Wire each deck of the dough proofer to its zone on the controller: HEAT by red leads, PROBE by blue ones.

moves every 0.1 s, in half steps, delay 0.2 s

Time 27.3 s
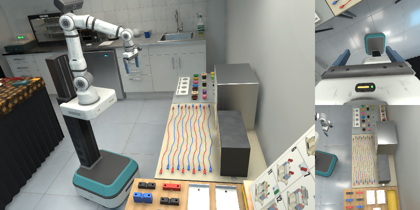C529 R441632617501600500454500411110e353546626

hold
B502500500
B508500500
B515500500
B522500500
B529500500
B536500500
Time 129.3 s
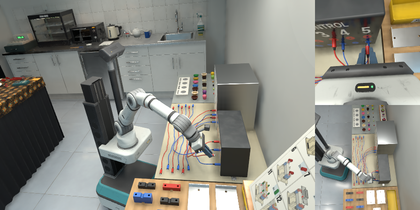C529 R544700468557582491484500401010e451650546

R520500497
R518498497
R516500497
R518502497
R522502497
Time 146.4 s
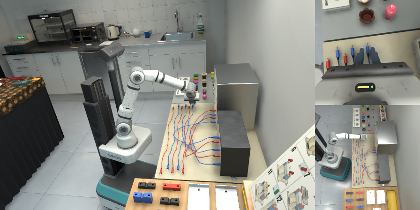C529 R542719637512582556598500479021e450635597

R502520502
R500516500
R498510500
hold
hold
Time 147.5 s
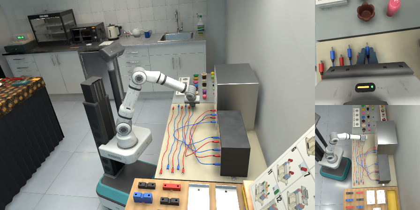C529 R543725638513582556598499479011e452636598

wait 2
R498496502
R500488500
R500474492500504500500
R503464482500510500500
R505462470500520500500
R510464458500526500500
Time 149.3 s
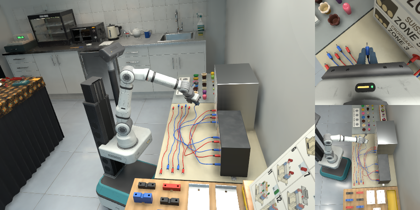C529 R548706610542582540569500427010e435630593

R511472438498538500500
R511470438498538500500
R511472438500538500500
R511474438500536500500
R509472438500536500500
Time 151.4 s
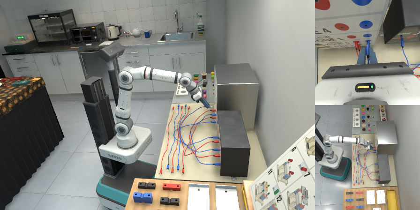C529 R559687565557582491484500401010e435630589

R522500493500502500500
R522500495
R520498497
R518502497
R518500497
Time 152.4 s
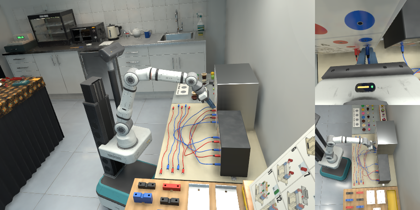C529 R567687563555583491483500401010e444633587

hold
hold
R508502498
R498500500
R496500500
hold
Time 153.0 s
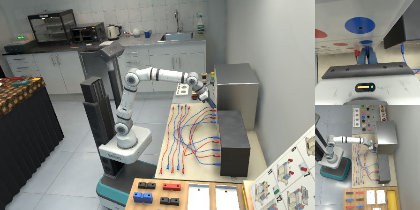C529 R568687563555583491483500401010e445634587

hold
R496498500500500502510
hold
hold
hold
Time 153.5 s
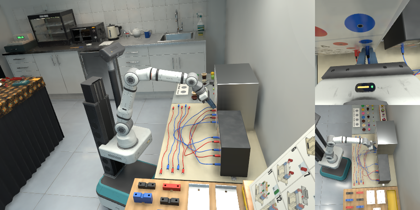C529 R568687563556582490483500401013e443633588

hold
R500500500
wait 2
R494494502
R486488503
R476478507500498500500
R469472515500494500500
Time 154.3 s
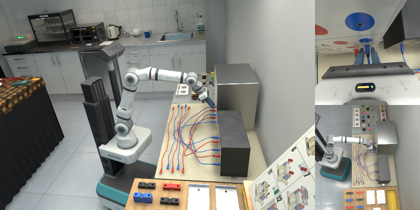C529 R566686563556582490483500401020e443633588

R465470527500486500500
R466476539500480500500
R470488551500472500500
R474502559500466500500
R478516561500462500500
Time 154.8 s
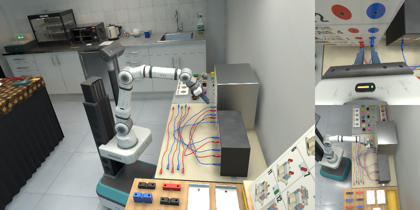C529 R558680570557582497494500400020e435630590

R478528561500462500500
R476536559502464500500
R476538559502464500500
R476540559500462500500
R478542559500462500500
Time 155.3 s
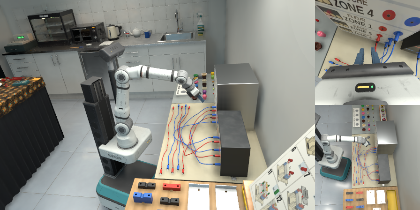C529 R552686586555582516527500404020e429629591

R476540557500462500500
R476540559502462500500
R476540559502464500500
R476542557500464500500
R476540557500462500500
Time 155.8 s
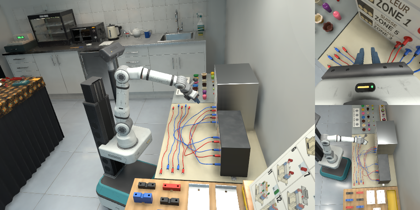C529 R546697602547582534559500419020e428629592

R476540559500462500500
R476540557500462500500
R476540557500464500500
R476540555502464502500
R476538555502464502500
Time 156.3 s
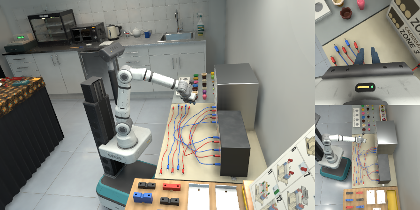C529 R539708617533582547583499444020e432630593

R480534545500470500500
R483528535500478500500
R489520520500486500500
R496512510
hold
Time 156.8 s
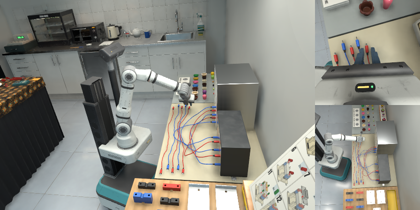C529 R534717629519582554594500467020e438631595

R500500500
hold
R500500500
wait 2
R502504502500498500500
R502510506
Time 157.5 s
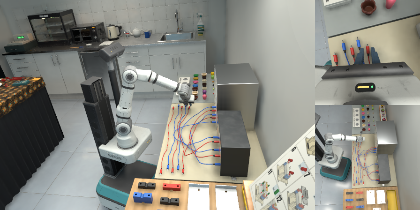C529 R534718630518582554595500468020e439631595

R504518508
R504522508
R502522504
R500520502
R500514500
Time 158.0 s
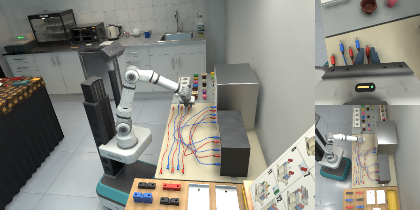C529 R535722631518582554595500469020e441632596

R500510500
hold
hold
R500502500500500500479
hold
hold
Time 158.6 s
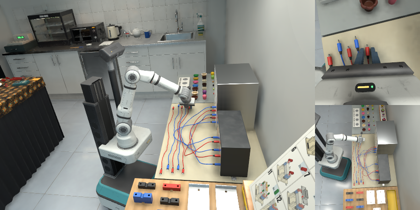C529 R535725632518582555595500469021e442633596

hold
hold
R498502500
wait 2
R498496500
R500486500
R502466496500504500500
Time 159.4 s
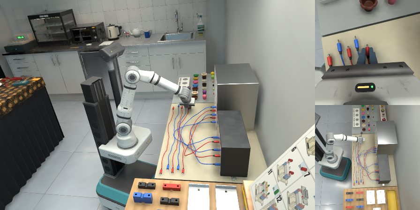C529 R535725631518582555595499469011e442633596

R504448490500512500500
R507432482500520500500
R511426476500528500500
R515424471500532500500
R517426465500536500500
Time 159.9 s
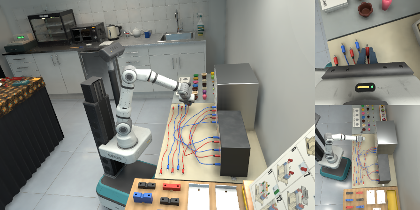C529 R535715630522582553592500462011e437631595

R520438459500538500500
R520452455500538500500
R522464451500538500500
R524474449500538500500
R524478447500538500500
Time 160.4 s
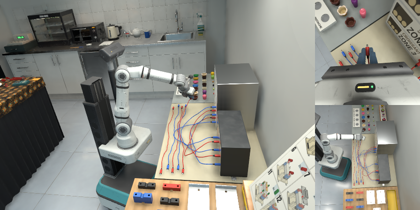C529 R540697620538582543575500434010e427629594

R524480447498538500500
R524480447498538500500
R522480447500538500500
R522480445500538500500
R522480445498538500500
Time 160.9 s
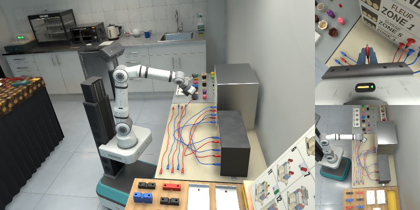C529 R546691606551582527548500412010e425628594

R524482445498538500500
R524482445500538500500
R522484447500538500500
R522486447500536500500
R522496451500534500500
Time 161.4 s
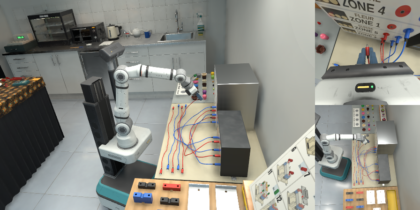C529 R552686591557582509515500401010e427629593

R524506457500530500500
R523510471498522500500
R523512481498514500500
R516508491
R512504496
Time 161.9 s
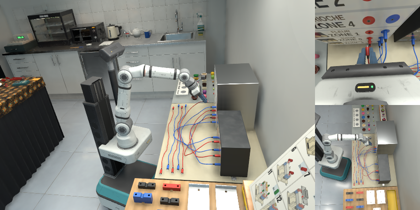C529 R558686579557582493487500401010e433630592

hold
hold
hold
R506500498
R512500496
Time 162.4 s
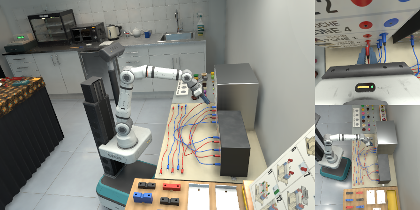C529 R561687578557582491484500401010e436631592

R520500495
R524498495
R524500495
R520500495
R518500497
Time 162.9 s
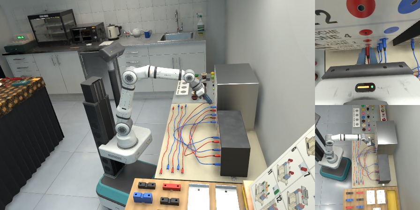C529 R566687577557582491484500401010e440632592

R518500497
R518500497
R522500497
R522502497
R520502497
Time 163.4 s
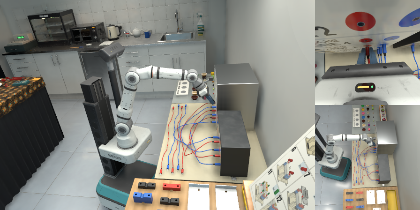C529 R569687576555583491484500401010e444633591

R516502499
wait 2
R506500500
R498498502
R496498502
hold
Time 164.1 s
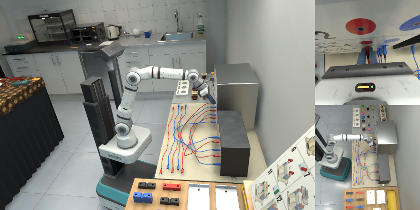C529 R570687576556583491484500401010e445634591

hold
R496498502500500500510
hold
hold
hold
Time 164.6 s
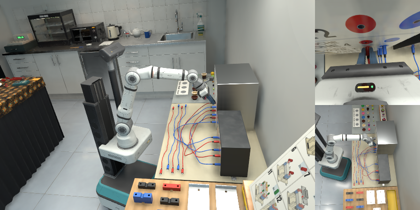C529 R570687576557582490484500401015e444633591

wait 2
R494494500
R486486501
R474476497500502500500
R464472491500506500500
R455472470500514500500
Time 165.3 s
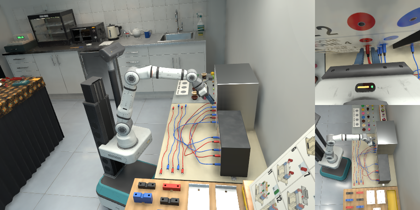C529 R568685576557582491484500401020e442633591

R452476448500522500500
R453486426500530502500
R453498414500534502500
R454510408500538500500
R452516408500538500500
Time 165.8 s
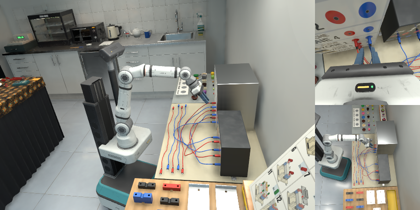C529 R557679566555582482469500405020e433630591

R454522408500538500500
R454528408500538500500
R454530410498538500500
R452530410498538502500
R452530410500538502500
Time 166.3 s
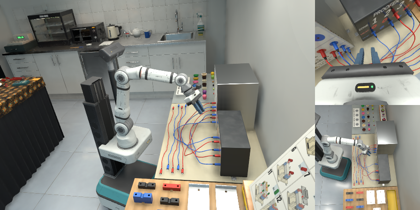C529 R545684542546582465439501421020e429629589

R452530410500538500500
R454530410498538500500
R454530410498538502500
R454530410500538502500
R452530410500538500500
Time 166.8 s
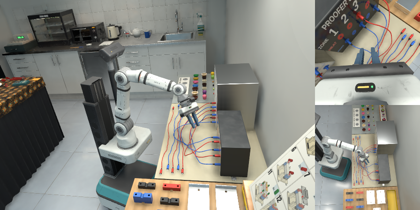C529 R532692518531582452415501447020e431630585

R452530412498538500500
R452530412498538500500
R454530412500538500500
R454534412500538500500
R455544420498536502500
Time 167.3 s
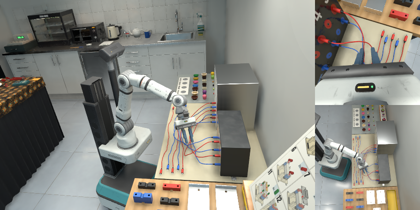C529 R519701494512582444402500479020e436632577

R461552430498534502500
R470554445500528500500
R478550461500520500500
R487536479500512500500
R494520492498506500500
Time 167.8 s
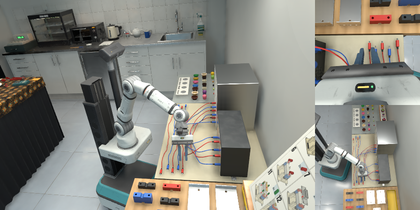C529 R508713474494582443401500510020e444638565

R498508498
R500502500500500500500
hold
hold
hold
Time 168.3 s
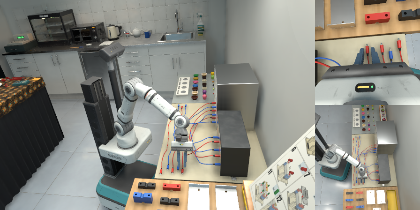C529 R507718471491582443401500516020e446640563

R500504498
R500510494
R500518490
R500520490
R500522494
R500520498
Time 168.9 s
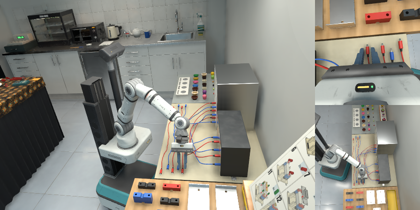C529 R507720470491582443401500516020e447640561

R500514500
R500510500
hold
hold
R500502500500500500479
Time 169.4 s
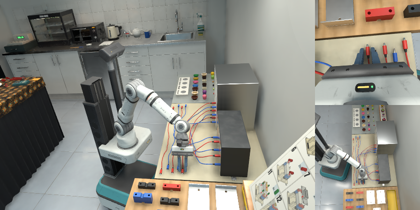C529 R507725469491582443401500516020e449641560

hold
hold
hold
hold
hold
hold
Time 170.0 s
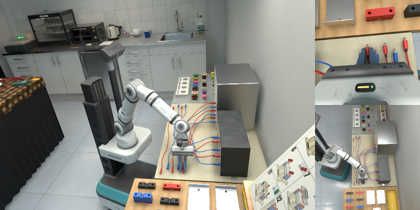C529 R507725469491582443401501516011e449641560

hold
R498496500
R498486500
R502466504500496500500
R506448508500490500500
R513436517500480500500
R519434523500472500500
R525442531500466500500
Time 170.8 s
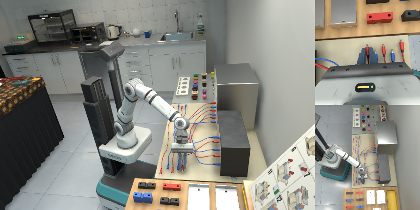C529 R507718470493582443401500513010e446640562

R531454537500464500500
R534466543500462500500
R536476546502462500500
R536482546502462500500
R538484548500462500500
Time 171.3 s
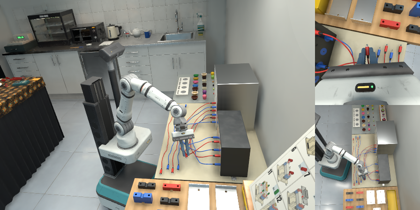C529 R514705478510582443402500482010e439635570

R536486549500462498500
R536484548500462498500
R536486548502462500500
R536486549502462500500
R536486549500462500500
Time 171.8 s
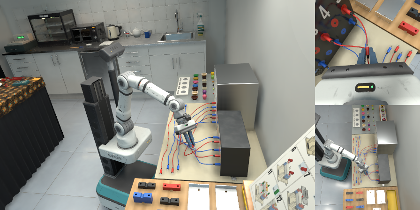C529 R524700491529582450414500450010e435632576

R536486549500460500500
R538488548500460500500
R536492548500462498500
R536500549502462498500
R536504549502462500500
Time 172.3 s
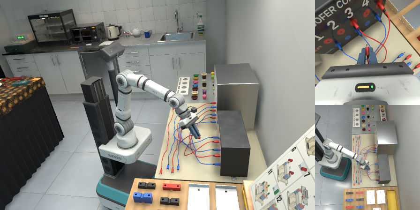C529 R534697504544582463437500423010e434631578

R536506549500462500500
R534508549500462500500
R534510545500464500500
R535510537500470500500
R533506527500478500500
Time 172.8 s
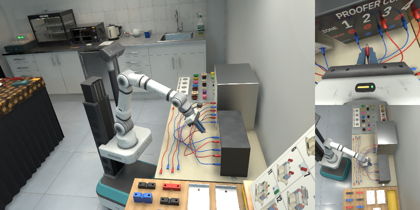C529 R543698517554582481467500406010e435632578

R527502515500486500500
R520504505
R512502500
R506500500
hold
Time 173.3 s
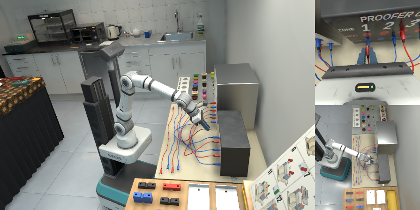C529 R551699523556582491484500401010e440634576

hold
hold
R504500498
R512500494
R520500493
R524500493500498498500
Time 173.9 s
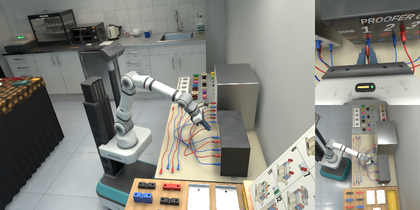C529 R552700523557582490484500401010e441634576

R524500495
R520500495
R518498497
R516498499
R518500499
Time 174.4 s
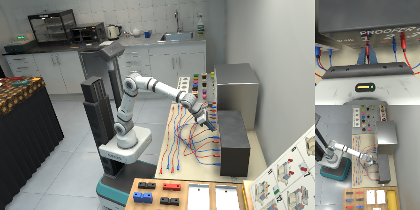C529 R558700521557582491484500401010e446636573

R520502497
R520502497
R516502497
hold
hold
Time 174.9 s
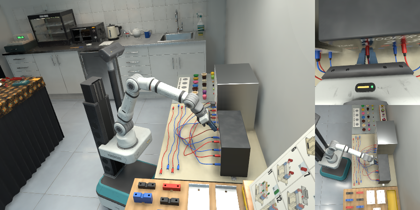C529 R561700521556582491484500401010e449638572

R506500498
R498500500
R496498500
hold
R496498500
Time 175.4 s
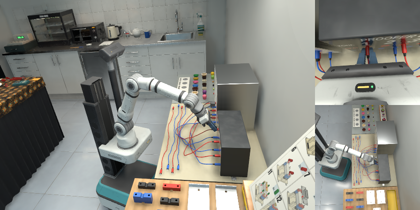C529 R561700521557582491485500401010e448637573

hold
R496498500500500500510
hold
hold
hold
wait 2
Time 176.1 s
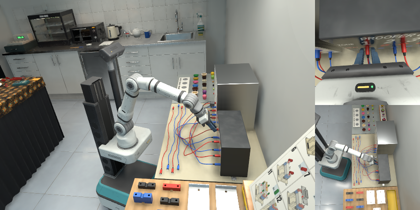C529 R560700521557581491485500401020e448637573

R494494502
R486486503
R473474513500498500500
R467466525500494500500
R464460547500484500500
R467460569500474500500
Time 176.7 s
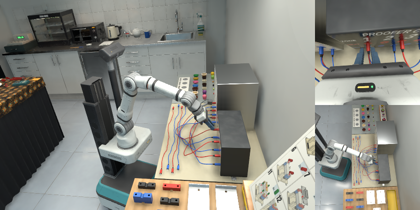C529 R557696523557581492486500401020e445635574

R472464589500468500500
R478466601500464502500
R480470607502460502500
R480474607502460500500
R478486605502460500500
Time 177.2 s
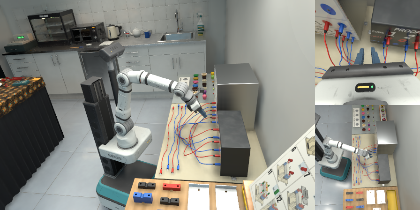C529 R549686544557582506512499401020e434631582

R478496607500460500500
R478508607500460500500
R476516607500460500500
R476524605502460502500
R478526605502460500500
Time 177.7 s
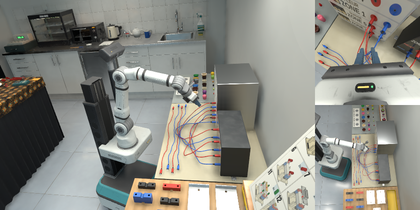C529 R543685573551582526546499411020e427629588

R478532605502460500500
R476540603500460500500
R478552599500460500500
R478556599502460500500
R478560597502460502500
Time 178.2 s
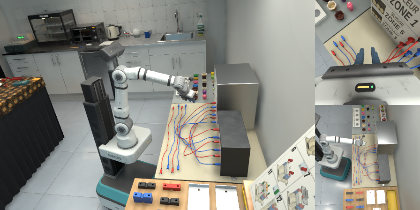C529 R537694600538582543575499434020e425628592

R478558597500462500500
R478560597500462500500
R476556593500462500500
R481552579500468500500
R485542561502474500500
